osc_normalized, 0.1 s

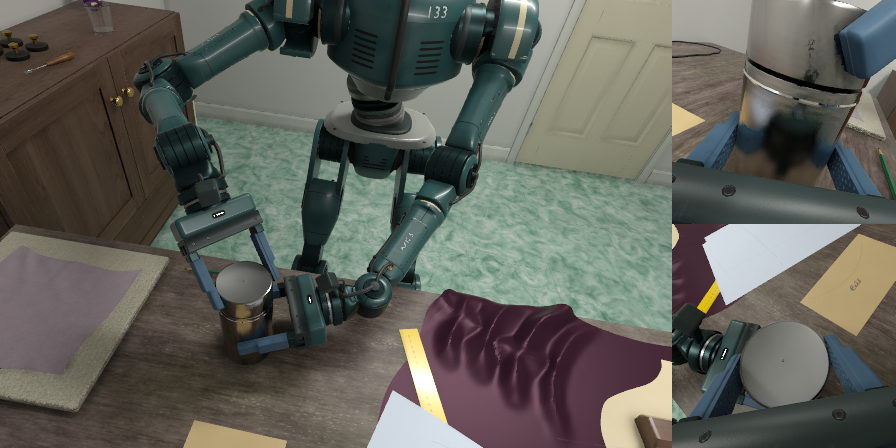R 614 -168 151, 49 53 -70, 74 -68 0, 79. L 614 -176 62, 37 -92 -10, -93 -37 0, 79. Camera 977 -31 613, -75 -4 -66, -13 99 9

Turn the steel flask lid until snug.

[0.003, 0.000, 0.006, 0.000, -0.002, -0.219, -0.13, 0.000, 0.000, 0.000, 0.000, 0.000, 0.000, -0.25]
